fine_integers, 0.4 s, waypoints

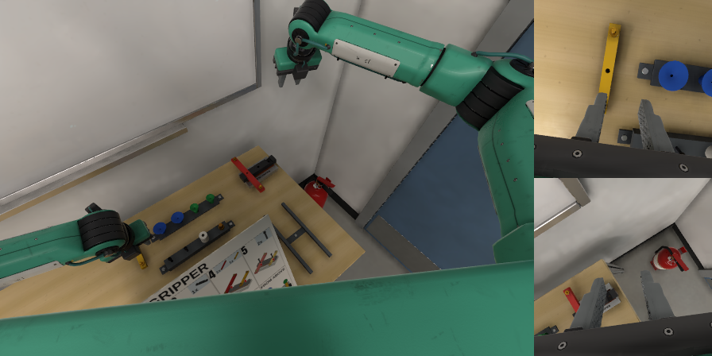R 754 -136 325, 42 7 -90, 17 -99 0, 40. L 393 328 78, 22 11 -97, 51 -86 1, 36. Base. Camera 127 -6 742, 57 -6 -82, -10 -99 0
75420,-13566,32519,-30182,-2580,-6838,3978,39324,32765,7825,-29566,-8104,-3709,3614,0,0,0

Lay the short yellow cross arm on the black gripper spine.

75502,-13675,32498,-30177,-2570,-6831,3978,37795,35093,6583,-29584,-8098,-3513,3614,19,33,-10
